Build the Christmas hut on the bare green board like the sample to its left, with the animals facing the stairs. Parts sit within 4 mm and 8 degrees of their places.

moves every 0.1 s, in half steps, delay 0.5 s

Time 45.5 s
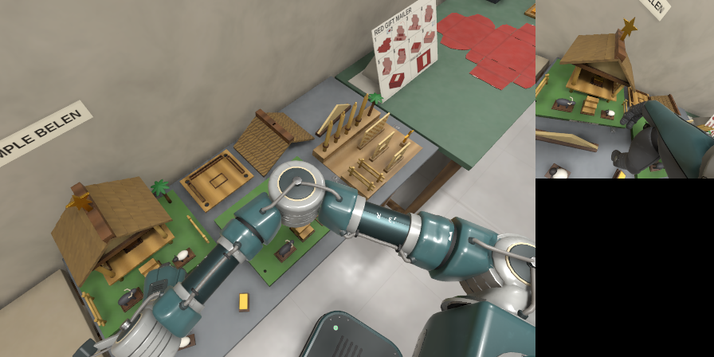C559 R446669277500600500470500595046t515516624i524578625m506578625r490540566l478539559e513616311

B482543501
B484537501
B490523500
hold
hold
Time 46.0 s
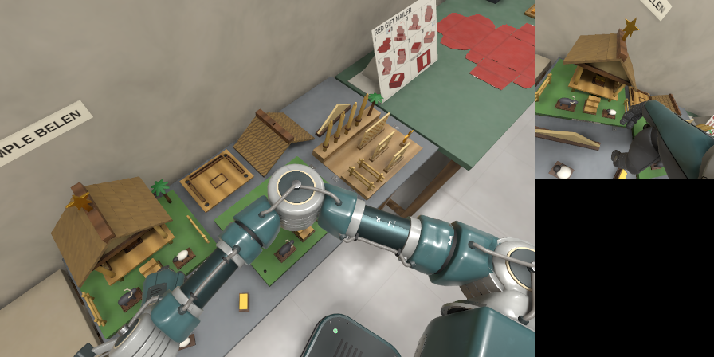C559 R445669273500600499470501595046t515516624i524578625m506578625r490540566l478539559e512616306

hold
hold
R501498487500500500500
hold
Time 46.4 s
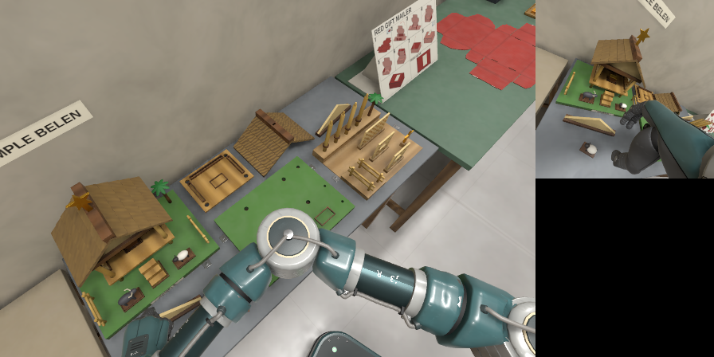C559 R441669253500600500470500595046t515516624i524578625m506578625r490540566l478539559e509616290

hold
R502500501
hold
hold
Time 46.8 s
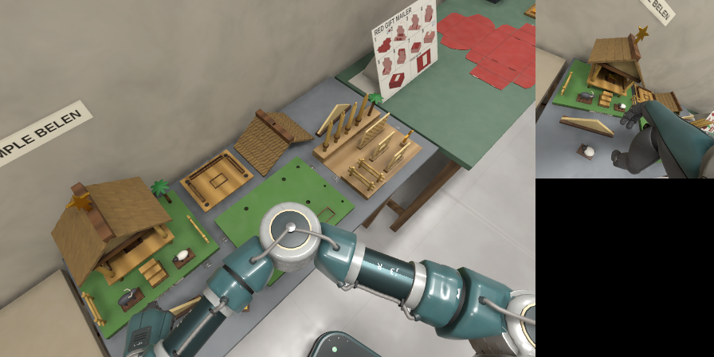C559 R442669257500600499470501595046t515516624i524578625m506578625r490540566l478539559e510616291

R501518498
R501540498
R503574499
R503596499
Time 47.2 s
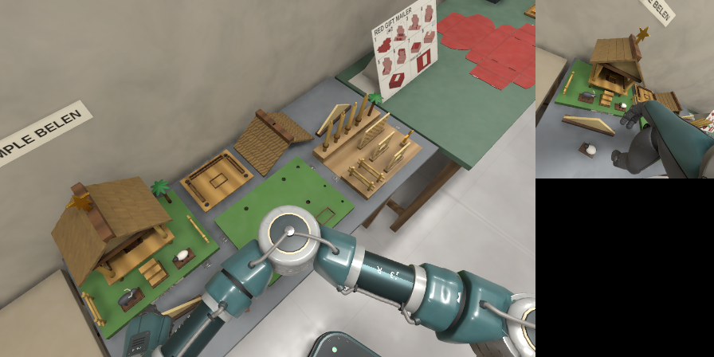C559 R442669255500600499470501595046t515516624i524578625m506578625r490540566l478539559e509616290

R504612498e507576493
R504612498500500500500e507580485
R504604500e511584483
R503588499e512570484
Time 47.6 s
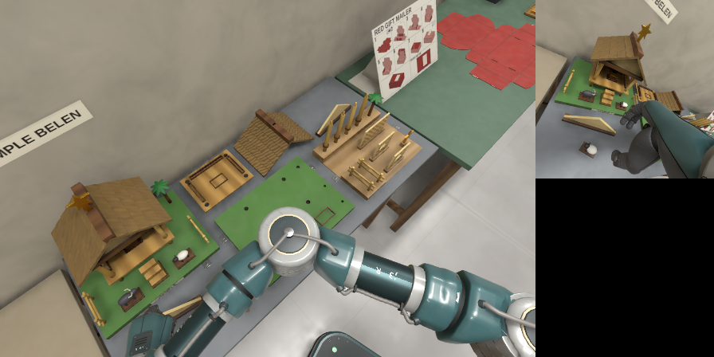C559 R442673255500600499470501595046t515516624i524578625m506578625r490540566l478539559e509619290

R503562499e510550487
R501536498e508532491
R503516499
hold
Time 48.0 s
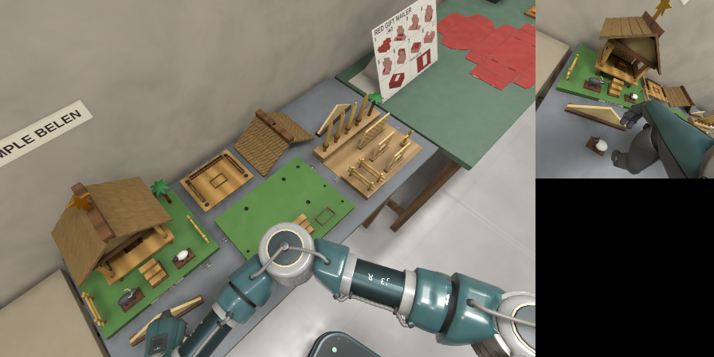C559 R442695255500600499470501595046t515516624i524578625m506578625r490540566l478539559e510633288

hold
R501498498
hold
hold
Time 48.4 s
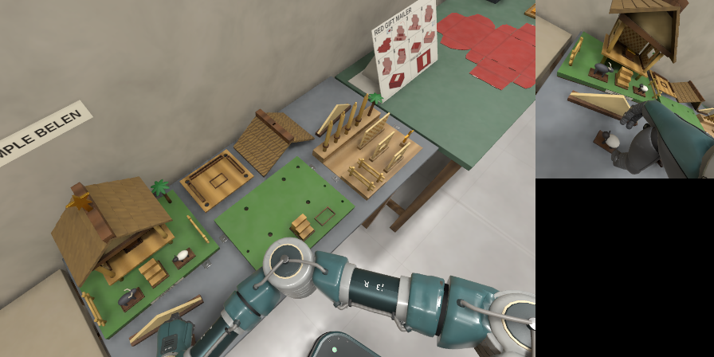C559 R442709256500600499470501595046t515516624i524578625m506578625r490540566l478539559e512644286

hold
R501498498
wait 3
R501510498t500505500i500495500m500495500
R499520497t500511500i500489500m500489500e505522489
R499530497t500511500i500488500m500489500e508534486
R501534498t500510500i500489500m500489500
R503528499t500502500i500495500m500495500
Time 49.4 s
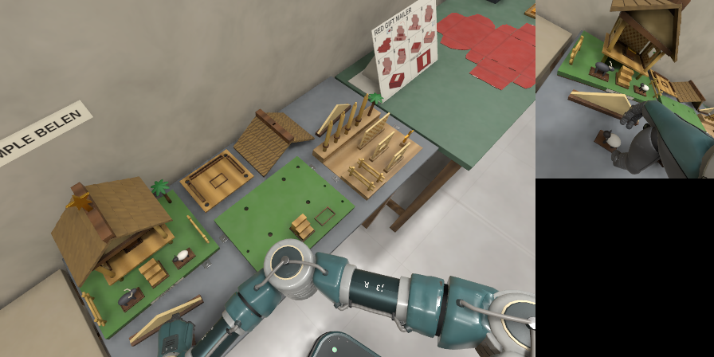C559 R442709256500600499470501595046t515516624i524578625m506578625r490540566l478539559e513645285

R503518499t500502500i500497500m500496500
Rt500503500
Rt500502500m500499500
R501500498t501506499i499496499m500497499r500500498l501500499
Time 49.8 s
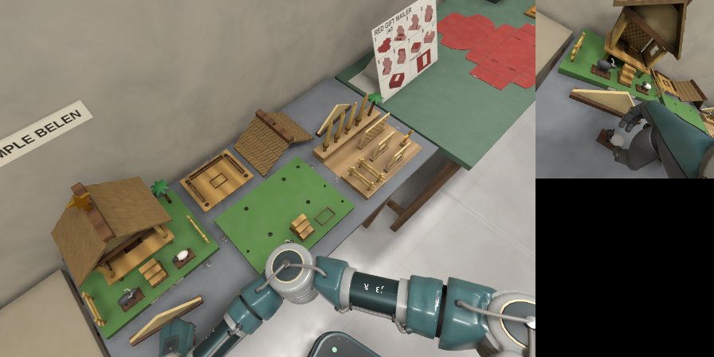C559 R442713255500600499470501595028t515525624i524568625m506568625r490540566l478539559e514649284

Rt501510497i499494498m500495498r500500497l501500497
Ri499494498
Rt501511497i499493498m500493498r500500497l501500497
Rr500500497
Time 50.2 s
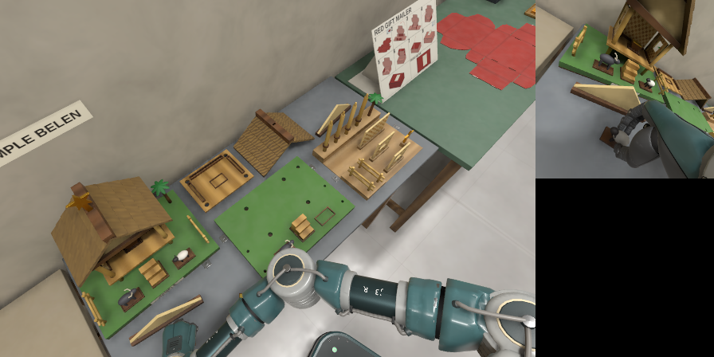C559 R442717255500600499470501595020t515528624i524563626m506563625r490540566l478539559e514651283

Rl501500498
Rr500500497l500500498
hold
Rr500501498l501499500
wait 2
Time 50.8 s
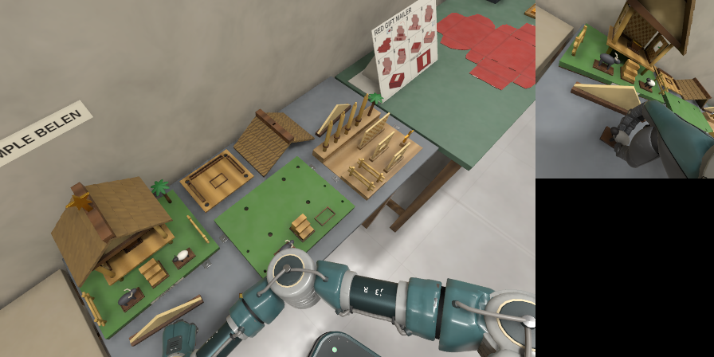C559 R442717255500600499470501595018t515529624i524562625m506562625r490540561l479539555e514651283

Rr500500499
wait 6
R501492498
R501482498
R505466503500498500500
R514456508
R532460525503496499500
R550468541503494499500
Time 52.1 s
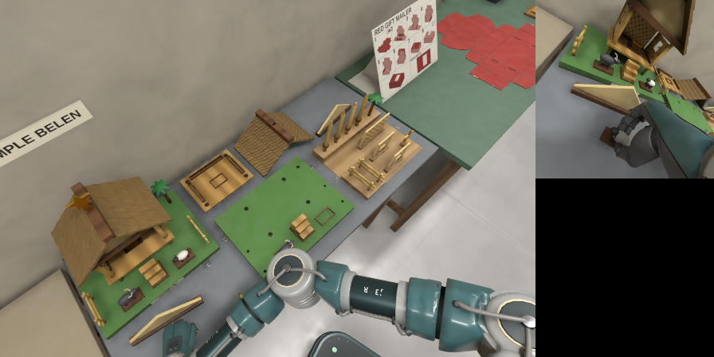C559 R442717255500600499470501595018t515529624i524562625m506562625r490541559l480538554e514651283

R568474557503492499500e543488586
R579478566503492499500e555484593
R585480572504490498500e565486592
R585480572504490498500e570482588
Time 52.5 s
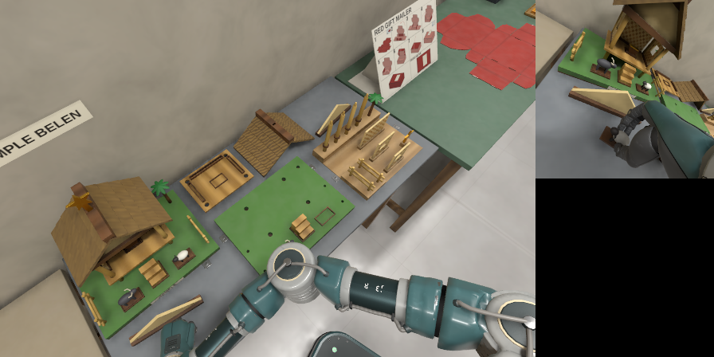C559 R443712256500600499469501595018t515529624i524562625m506562625r490541559l480538554e514649286

R584480569504490498500e574480581
R584480566503490499500e580478576
R583480568503490499500e586476570
R584480569504492498500e591472566
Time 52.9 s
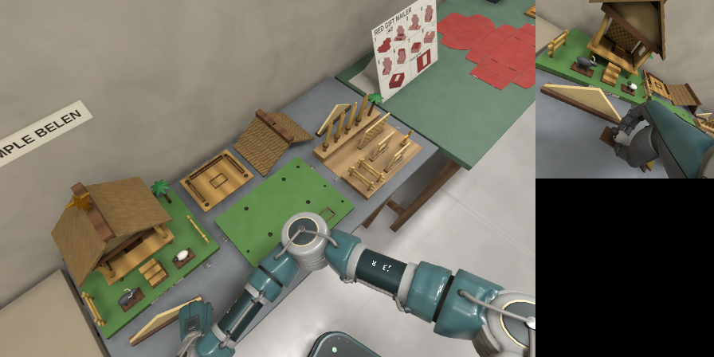C559 R456706267500600501464499593018t515529624i524562625m506562625r490541559l480538554e523647303

R584480569504492498500e598474558
R583480568506490499500e606470554
R583482568504490500500e612466546
R584484569503490499500
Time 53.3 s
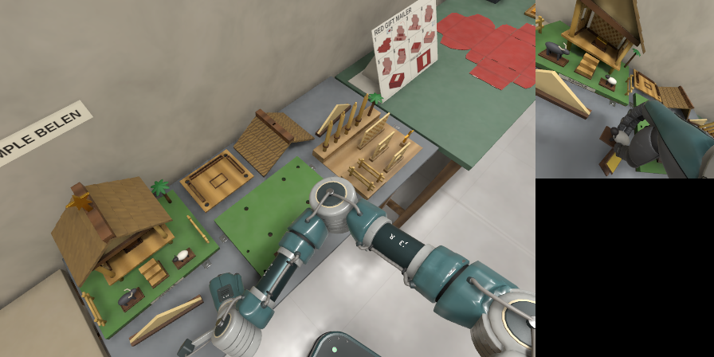C559 R473702283500600503457497590018t515529624i524562625m506562625r490541559l480538554e538643321

R586490570504490498500
R586496570506490499500
R584500569504492500500
R584500569503492499500e636464493
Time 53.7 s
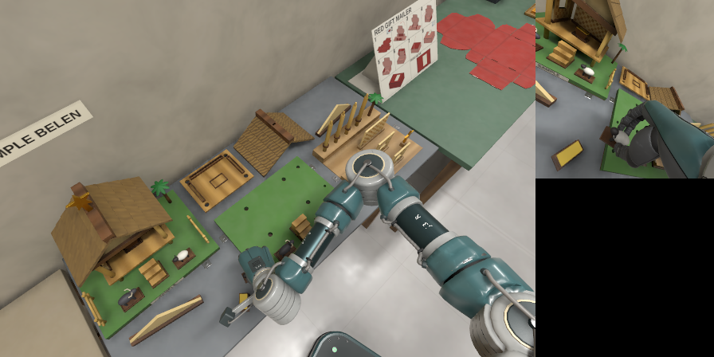C559 R490698298500600506451495587018t515529624i524562625m506562625r490541559l480538554e559637334

R584498569503490499500
R584498569504490500500
R587500568504490500500
R585502567504490500500
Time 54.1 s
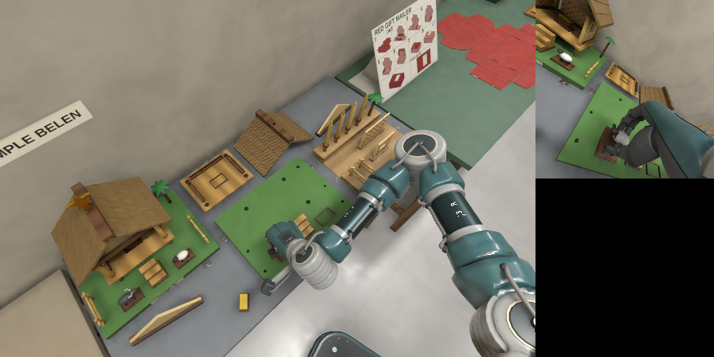C559 R508696314500600509445493583018t515529624i524562625m506562625r490541559l480538554e585631340

R575510561503492499500
R563522551503494499500
R543542534502496501500
R527554521502496501500
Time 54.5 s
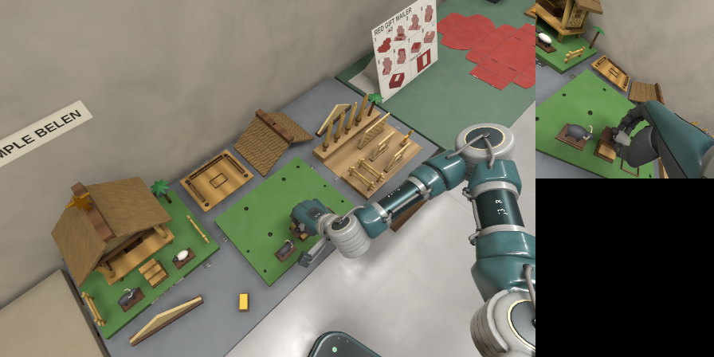C559 R525696329499599511439491579018t515529624i524562625m506562625r490541559l480538554e613624337

R513548510
R504534500
R500516496
hold
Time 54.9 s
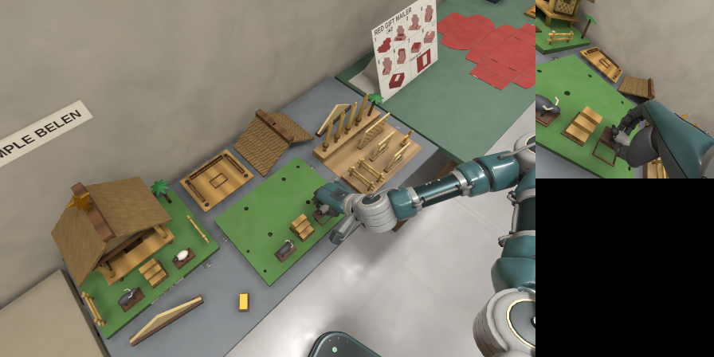C559 R540698343498599513435489575018t515529624i524562625m506562625r490541559l480538554e633618328

hold
hold
hold
R499500497499500497500
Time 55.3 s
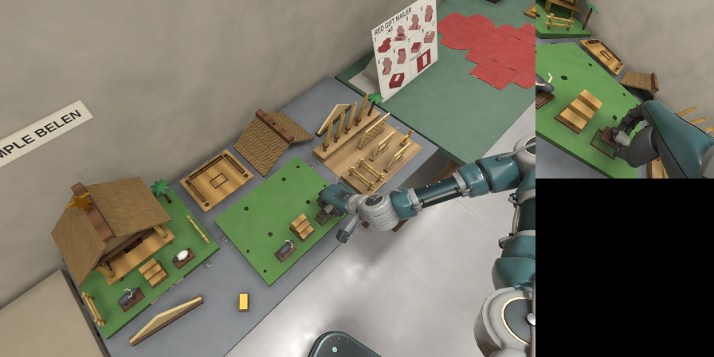C559 R544708346498599514433488574018t515529624i524562625m506562625r490541559l480538554e633619328

R500504496499500494500
R500504496498500496500
R500504496
R501502498
R501504498
R501504498
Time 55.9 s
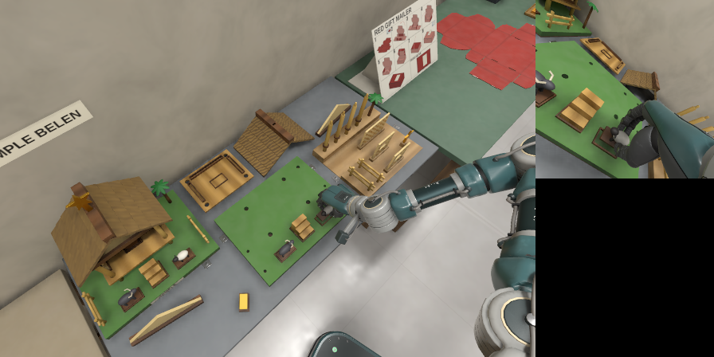C559 R544709346498599514433489574018t515529624i524562625m506562625r490541559l480538554e632619328

R499504497
R499502494
R499502490
R501502487498500499500
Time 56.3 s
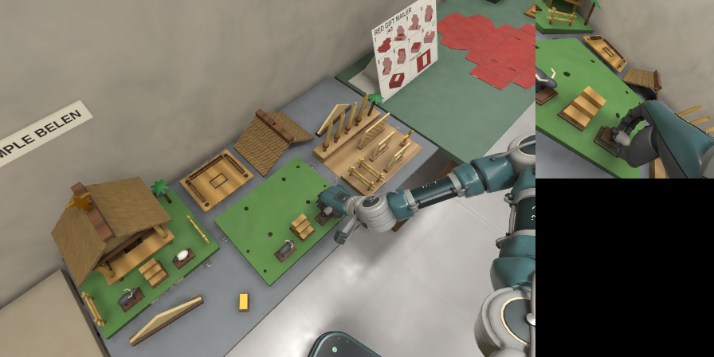C559 R544710346500599512433491574018t515529624i524562625m506562625r490541559l480538554e631619329

R500504493494500499500
R499504502488498497500
R499506506483498497500
R499506509482500498500
